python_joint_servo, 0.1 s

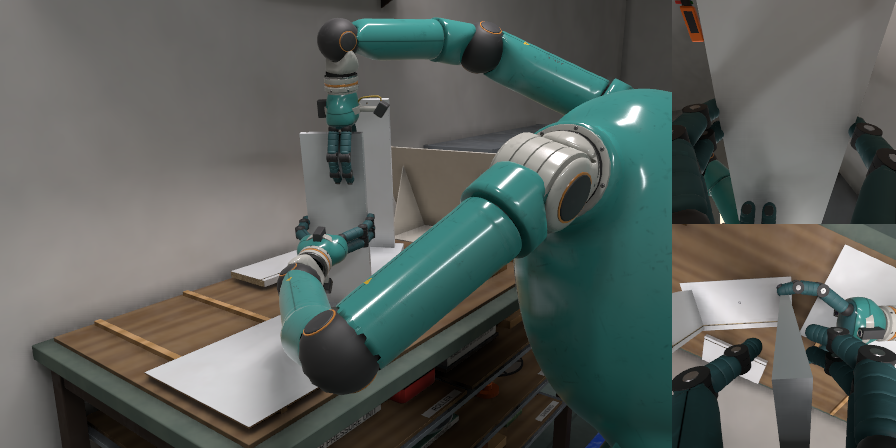R joints 139 15 -91 59 118 -97 -46, 462 111 308, 8 -16 -98, -41 89 -18, 40, tips 0 -29 145, 12 28 146, -12 28 146. L joints 32 60 -31 110 -2 28 -29, 488 109 204, 40 -89 21, 91 41 1, 110, tips 0 67 145, 12 -61 147, -12 -61 147. Torso joints 450. Base. Camera -258 976 480, 64 -73 -24, -76 -65 -3
right.servo_j([2.420, 0.269, -1.586, 1.025, 2.068, -1.688, -0.795])
right.gripper.move(0.040)
right.move_thumb(0.000, -0.029, 0.145)
right.move_index(0.012, 0.028, 0.146)
right.move_middle(-0.012, 0.028, 0.146)
left.servo_j([0.566, 1.039, -0.538, 1.913, -0.030, 0.482, -0.500])
left.gripper.move(0.110)
left.move_thumb(0.000, 0.067, 0.145)
left.move_index(0.012, -0.061, 0.147)
left.move_middle(-0.012, -0.061, 0.147)
torso.move(0.450)
base.move(0.000, 0.000, 0.000)

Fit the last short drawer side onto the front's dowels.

right.servo_j([2.443, 0.357, -1.573, 1.225, 2.103, -1.655, -0.686])
left.servo_j([0.567, 1.031, -0.548, 1.899, -0.033, 0.491, -0.501])
left.gripper.move(0.096)
left.move_thumb(0.000, 0.026, 0.146)
left.move_index(0.012, -0.030, 0.147)
left.move_middle(-0.012, -0.027, 0.147)
torso.move(0.452)
